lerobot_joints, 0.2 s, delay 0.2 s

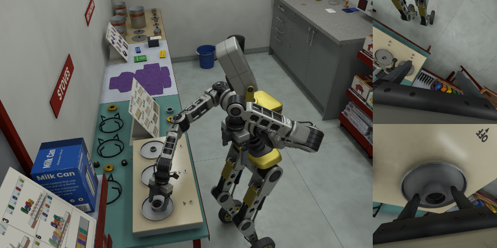R joints 77 -8 -84 45 64 -67 30, 596 87 103, 34 16 -93, -43 90 0, 76. L joints 163 53 -124 93 -48 116 -143, 329 311 490, 0 0 -100, 0 100 0, 110. Torso joints 429. Base. Camera 832 1004 1285, -33 -72 -61, -89 46 -6
{"right_j1.pos": 76.9, "right_j2.pos": -7.7, "right_j3.pos": -83.6, "right_j4.pos": 45.0, "right_j5.pos": 64.3, "right_j6.pos": -67.0, "right_j7.pos": 29.6, "right_grip.pos": 70, "left_j1.pos": 163.0, "left_j2.pos": 53.3, "left_j3.pos": -124.4, "left_j4.pos": 93.4, "left_j5.pos": -48.4, "left_j6.pos": 115.5, "left_j7.pos": -143.2, "left_grip.pos": 100, "t1.pos": 429.1, "forward.pos": 0.0, "left.pos": 0.0, "turn_left.pos": 0.0}

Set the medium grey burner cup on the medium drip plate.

{"right_j1.pos": 79.1, "right_j2.pos": -5.7, "right_j3.pos": -85.2, "right_j4.pos": 48.7, "right_j5.pos": 66.6, "right_j6.pos": -68.0, "right_j7.pos": 31.4, "right_grip.pos": 70, "left_j1.pos": 163.0, "left_j2.pos": 53.6, "left_j3.pos": -124.5, "left_j4.pos": 94.0, "left_j5.pos": -48.5, "left_j6.pos": 115.2, "left_j7.pos": -143.0, "left_grip.pos": 100, "t1.pos": 431.9, "forward.pos": 0.0, "left.pos": 0.0, "turn_left.pos": 0.0}
